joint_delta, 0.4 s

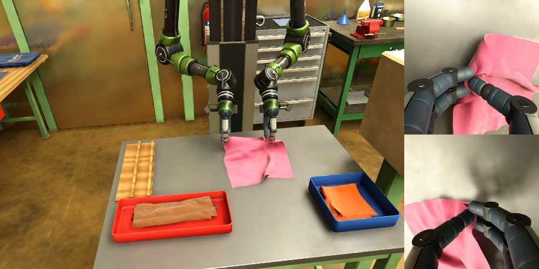R joints -47 -21 109 -54 -55 -110, 386 -48 904, 34 -1 -94, -94 6 -34, 0, tips 0 -4 146, 12 5 146, -12 5 148. L joints -32 -28 114 -49 -43 -119, 384 129 904, 33 3 -94, 94 8 33, 0, tips 0 4 142, 12 -6 145, -12 -7 145. Torso joints 762. Base. Camera 1372 -87 1560, -84 -5 -54, -3 100 -4

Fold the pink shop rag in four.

R429476479451462587501t500525485i500481490m500479489 L438465481421484620500t500486492i500513494m500513494 B500500500
